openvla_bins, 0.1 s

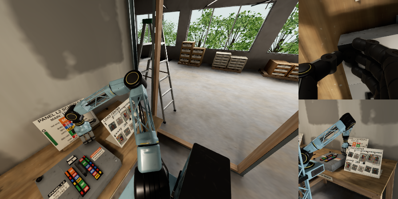R -497 316 816, 1 83 56, 69 40 -60, 20, tips 0 -21 175, 30 16 177, 0 23 178, -30 18 177. Base. Camera 835, 0 -83 -56

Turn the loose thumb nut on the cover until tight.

128 128 128 128 156 147 8 128 128 128 128 128 128 128 128 128 128 128 128 128 128 128
